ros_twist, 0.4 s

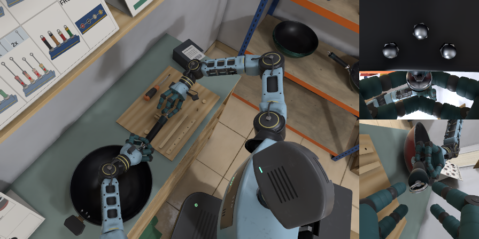R 446 -275 153, 25 92 -31, 32 23 92, 34, tips 18 -25 131, 19 25 131, -19 24 131, -19 -24 131. L 465 -136 114, -24 -90 -37, 97 -26 0, 19, tips 19 18 108, 19 -18 107, -19 -4 107, -19 4 106. Base. Camera 275 225 1090, 9 -46 -88, -93 -36 9

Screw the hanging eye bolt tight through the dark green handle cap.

right_twist: {linear: {x: -0.010, y: 0.014, z: 0.034}, angular: {x: -0.52, y: -1.87, z: 0.65}}
right_gripper: {position: 0.034}
right_thumb: {thumb_x: 0.000, thumb_y: 0.000, thumb_z: 0.000}
right_index: {index_x: 0.000, index_y: 0.000, index_z: 0.000}
right_middle: {middle_x: 0.000, middle_y: 0.000, middle_z: 0.000}
right_ring: {ring_x: 0.000, ring_y: 0.000, ring_z: 0.000}
left_twist: {linear: {x: 0.000, y: 0.000, z: 0.000}, angular: {x: 0.00, y: 0.00, z: 0.00}}
left_gripper: {position: 0.004}
left_thumb: {thumb_x: 0.000, thumb_y: 0.000, thumb_z: 0.000}
left_index: {index_x: 0.000, index_y: 0.000, index_z: 0.000}
left_middle: {middle_x: 0.000, middle_y: 0.000, middle_z: 0.000}
left_ring: {ring_x: 0.000, ring_y: 0.000, ring_z: 0.000}
cmd_vel: {linear: {x: 0.000, y: 0.000}, angular: {z: 0.000}}
